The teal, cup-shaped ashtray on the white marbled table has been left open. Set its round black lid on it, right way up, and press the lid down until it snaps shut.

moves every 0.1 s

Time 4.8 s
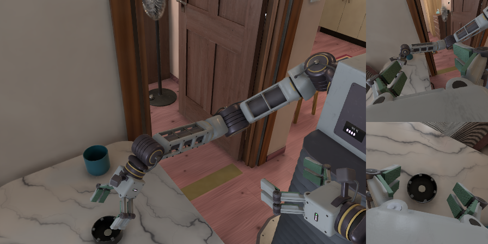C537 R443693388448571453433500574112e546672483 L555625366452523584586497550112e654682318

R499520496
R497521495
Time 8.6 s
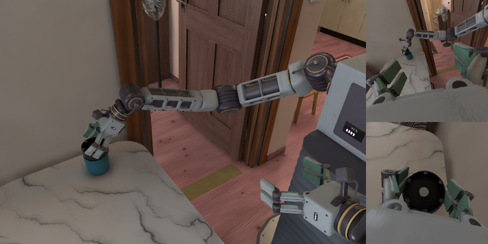C537 R417680452435572475464500593087e543664507 L555625366452523584586497551112e653683318

R495504520e502501501
R498504511500501501500e501502498
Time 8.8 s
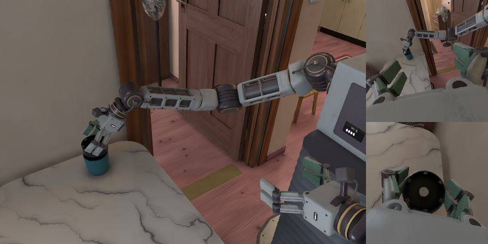C537 R416681456435572475464500593087e544664509 L555625366452523584586497551112e654683318

R500501504
R501499502
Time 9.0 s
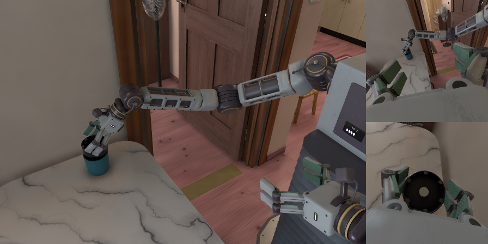C537 R415682456435571475464500593087e544665509 L555625366452523584586497551112e654683318

hold
hold
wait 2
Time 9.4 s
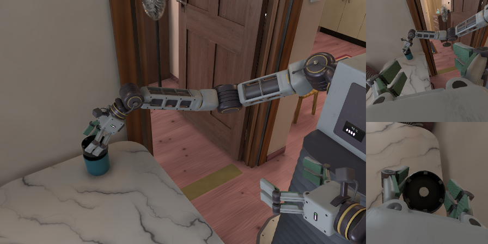C537 R416682456435571475464500593087e544665509 L555625366452523584586497550112e654683318

hold
R502497499
hold
R502497499
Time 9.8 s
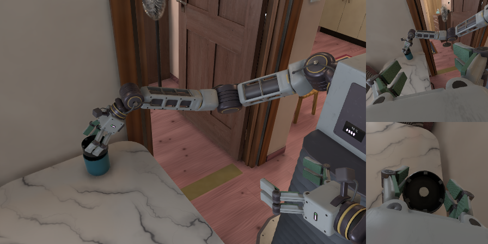C537 R416682456435571475464500593087e544665509 L555625366452523584586497551112e654683318

hold
hold
R499501499
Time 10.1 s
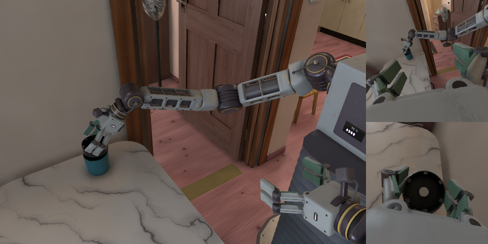C537 R416682456435571475464500593087e544665509 L555625366452523584586497551112e654683318

R498505498
R499507498
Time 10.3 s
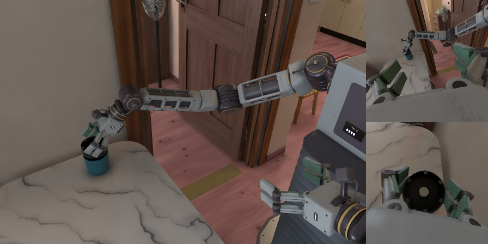C537 R415684456435571475464500593087e544665508 L555625366452523584586497551112e654683318

R500507499
R501507500
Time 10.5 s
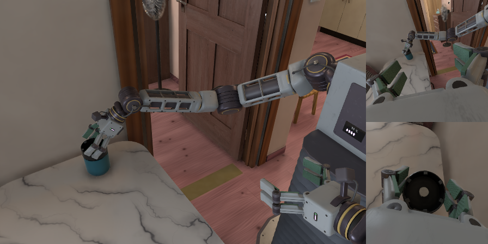C537 R414686456435571475464500593087e544665508 L555625366452523584586497551112e654683318

R502508500
R502511500
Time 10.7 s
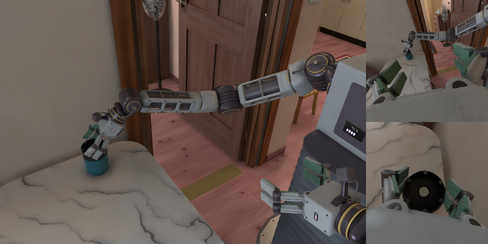C537 R414686456434571475464500593087e544665508 L555624366452523584586497551112e654683318

R502515499
R502517500
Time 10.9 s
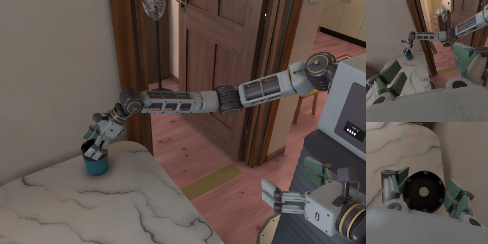C537 R415686456434571475464500593087e544666508 L555624366451523584586497551112e654682318

R502519500
hold
hold
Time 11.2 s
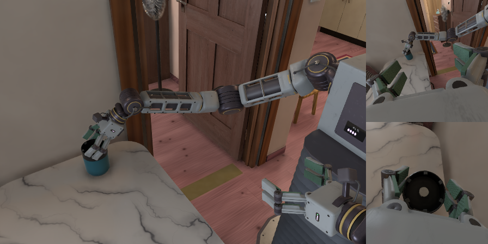C537 R415686456434571475464500593087e544666508 L555624366451523584586497550112e654683318

R502515500
R502511500
R502505500
